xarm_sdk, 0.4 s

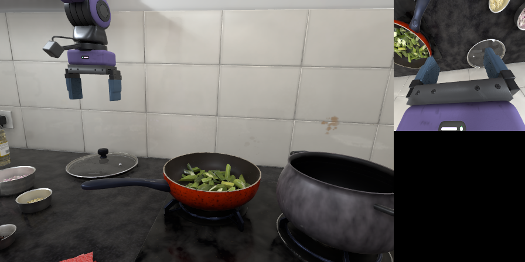R 718 -155 295, -1 0 -100, 0 100 0, 94. Camera 215 -476 339, 97 12 -23, 13 -99 3
arm.set_servo_cartesian([718.4, -155.1, 295.1, -180.0, -0.4, 179.9])
arm.set_gripper_position(850)

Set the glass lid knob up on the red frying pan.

arm.set_servo_cartesian([793.9, -117.6, 243.0, -180.0, -0.1, 180.0])
